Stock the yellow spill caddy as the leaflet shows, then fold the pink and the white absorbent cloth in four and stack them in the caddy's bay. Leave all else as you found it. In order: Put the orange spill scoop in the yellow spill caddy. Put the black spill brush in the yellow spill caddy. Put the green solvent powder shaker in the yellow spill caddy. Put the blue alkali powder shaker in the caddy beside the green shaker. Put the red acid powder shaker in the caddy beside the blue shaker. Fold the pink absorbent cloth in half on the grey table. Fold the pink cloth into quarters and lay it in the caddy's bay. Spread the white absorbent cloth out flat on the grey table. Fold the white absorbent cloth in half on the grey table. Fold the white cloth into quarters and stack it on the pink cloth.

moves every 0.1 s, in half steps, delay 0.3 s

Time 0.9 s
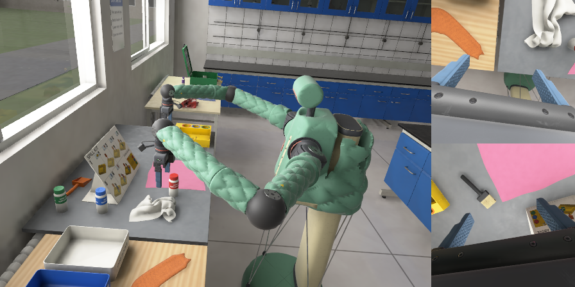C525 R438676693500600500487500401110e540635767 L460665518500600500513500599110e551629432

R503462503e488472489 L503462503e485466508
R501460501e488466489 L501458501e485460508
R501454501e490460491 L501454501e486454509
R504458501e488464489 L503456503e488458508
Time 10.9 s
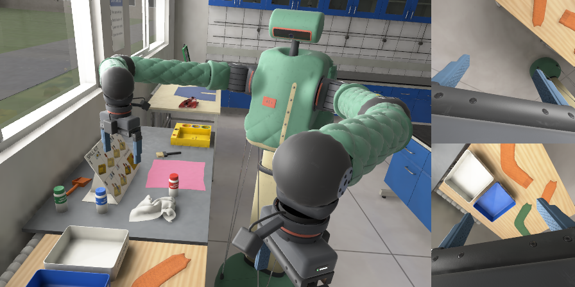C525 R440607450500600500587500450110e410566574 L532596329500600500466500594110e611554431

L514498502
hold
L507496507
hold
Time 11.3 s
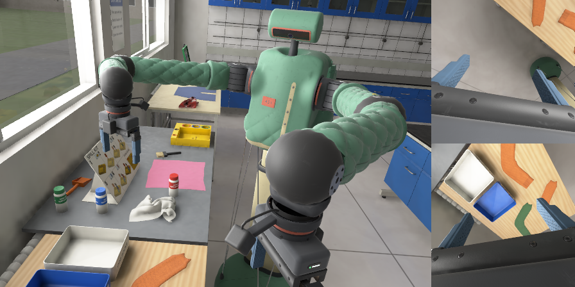C525 R439607450500600500587500450110e410566574 L532596328501600500466500594110e610554431

R502498504 L506498511
R492504520497510500500 L518498519499496501500
R479510541496520499500 L534498531499492501500
R469516558496530499500 L550496543500488500500
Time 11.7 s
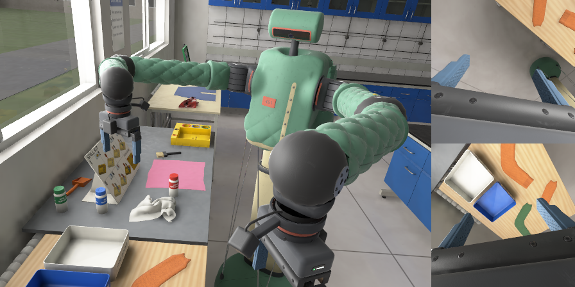C525 R439607450500600500587500450110e410566574 L532596328501600500466500594110e610554431

R461522575494536497500 L565494560500484500500
R451526588491542498500 L575494572500480500500e597504492
R441530600493546496500 L588494581501478501500e613502498
R434534608493548496500 L592494589501476501500e612504502
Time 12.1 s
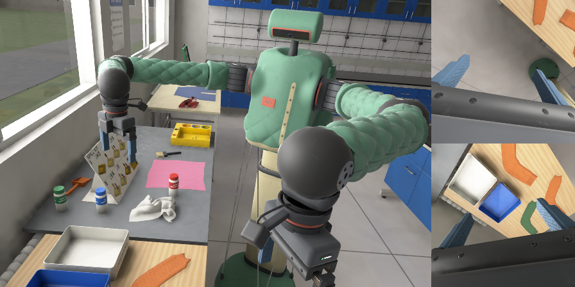C525 R434611459500600497578498437110e405569588 L538596335501600499460501592110e632554428

R431540611491550495500 L597496592501476501500e616510509
R432538609493548493500 L595498592501476501500e607512514
R432536609493548493500 L596496591503476500500e600510518
R432538609494548492500 L596498591503476500500e600514524
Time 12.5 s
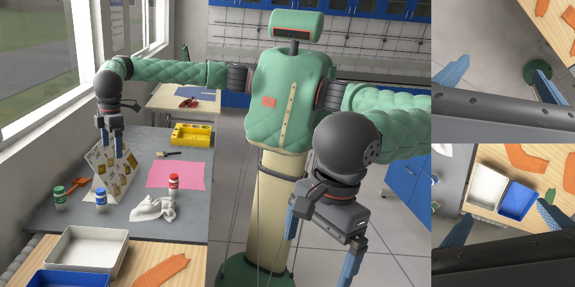C525 R419619483501599490549491413110e401574614 L558596355500600498444502583110e663552429

R434536608493546490500 L596496591503478500500e595512527
R431540611493548490500 L600498592503476500500e599514534
R434534610493546490500 L597496592503476500500e594514537
R434536613493546490500 L599496593501476501500e592516541
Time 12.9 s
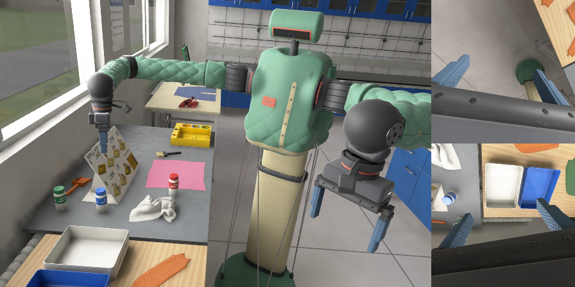C525 R407626502503599485521485403110e402578641 L575595371500600498433502574110e689554436

R434536610493546490500 L596496591501476501500e587514544
R434536610494546489500 L596496588503476500500
R431538611495546487500 L583498576503478500500
R432538609494546486500 L563498558503484500500
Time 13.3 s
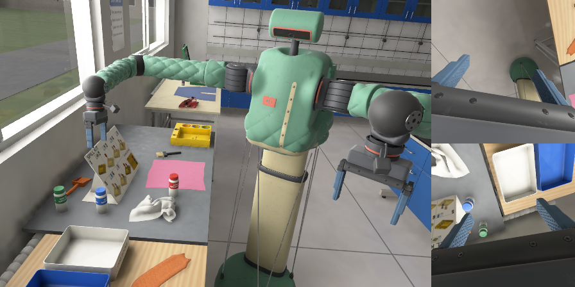C525 R392634525503598478487479403110e408579666 L594595390500600498421501562110e711557446

R434538608494544486500 L535500532503490500500
R431536611494546486500 L516500512
R432536609494546486500
R434536610494544483500e530496550
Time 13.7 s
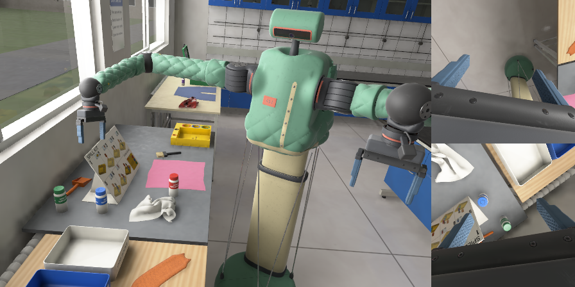C525 R378642548505596473454478414110e416578685 L608594404500600499414501551110e724560455

R435534612494544483500e527500544
R434534613494546483500e524500539
R435532612494544483500e520498529
R437536610495544482500e515498519
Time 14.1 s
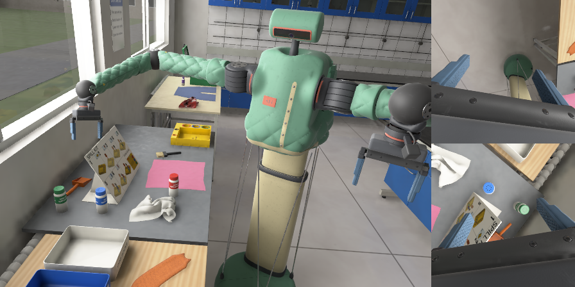C525 R363651570506594467427481434110e424576697 L609595405500600499413500549110e724561455

R434538613495546479500e511502515
R434536610495546479500
R434534608495546479500
R435536606495546479500
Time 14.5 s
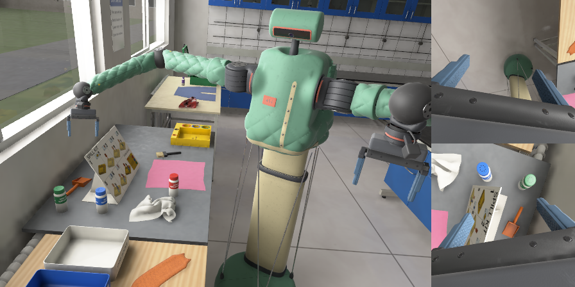C525 R349659593507592461408491462110e429576705 L609595405500600499413500550110e724561455

R445528593493540480500 L504498501
R457520577496534483500
R476510543498522490500
R492502517
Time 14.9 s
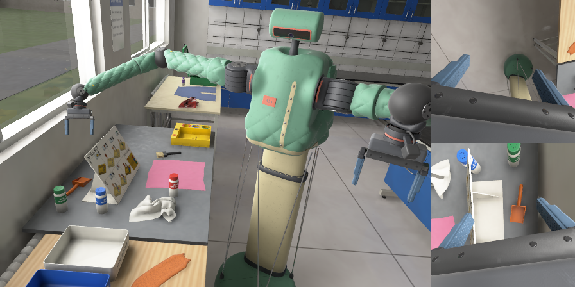C525 R333668617508588454400507498110e430575706 L609595405500600500413500550110e724560455

R503496503500502500500
hold
hold
R501496501
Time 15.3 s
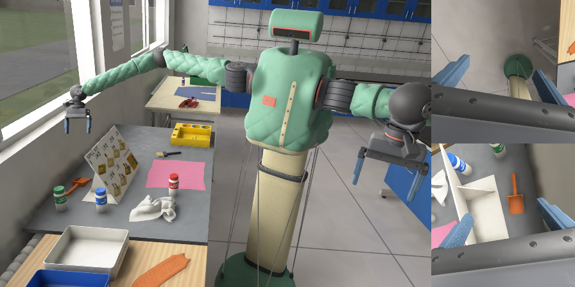C525 R329670623507588452401512507110e430575705 L609595405500600499413500550110e724560455

hold
L507496504
L507496504
hold
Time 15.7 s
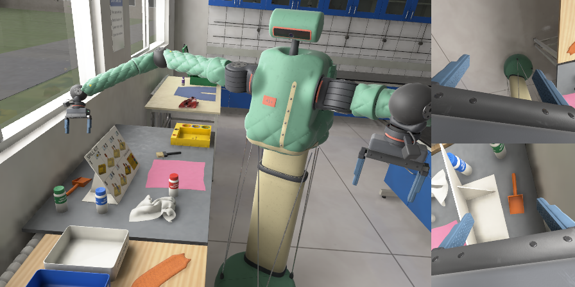C525 R329670623507588452401512508110e430575705 L609595405500600499413500550110e724560455

hold
hold
R495520493500498500500
R488550486500496500500
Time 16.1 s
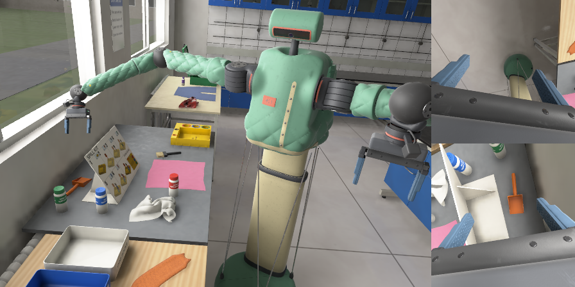C525 R329670623507588452401512507110e430575705 L609594405500600499413500550110e724561455

R481582480500494500500 L503498500
R478600480
R482614481500496500500
R491620489
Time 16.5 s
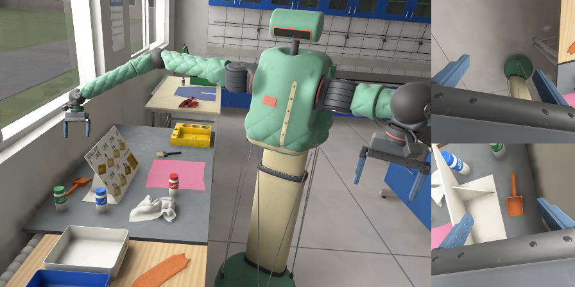C525 R326682620509588453401513504110e425577698 L609594405500600499413500550110e724560455

R499620499
R503618503
R503616503e464554410
R504612501e466562407
